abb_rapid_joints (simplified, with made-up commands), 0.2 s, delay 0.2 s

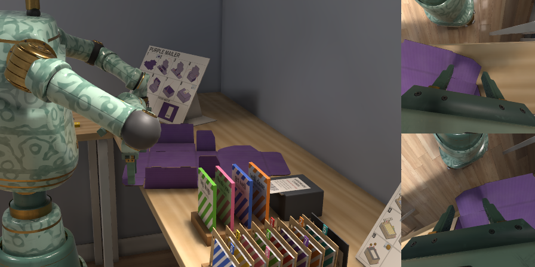R joints 69 35 -95 128 91 -103 136, 304 -98 33, 1 5 -100, 17 98 5, 65. L joints 68 57 -88 122 95 -93 84, 365 227 31, -1 -5 -100, 19 98 -5, 65. Torso joints 361. Base. Camera 161 -1581 647, 22 92 -31, 97 -23 1
T_ROB_R: MoveAbsJ [69.1,35.0,-94.9,127.9,91.5,-102.7,136.5], v10, fine, tool0;
T_ROB_R: g_MoveTo 64.8;
T_ROB_L: MoveAbsJ [68.2,56.5,-88.0,121.6,95.1,-92.9,83.7], v10, fine, tool0;
T_ROB_L: g_MoveTo 64.8;
Set_torso [360.8];
Set_base [0.0,0.0,0.0];

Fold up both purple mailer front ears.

T_ROB_R: MoveAbsJ [66.8,33.6,-95.4,125.2,88.3,-101.1,134.9], v60, fine, tool0;
T_ROB_L: MoveAbsJ [65.9,54.8,-88.5,119.9,92.0,-91.0,83.4], v50, fine, tool0;
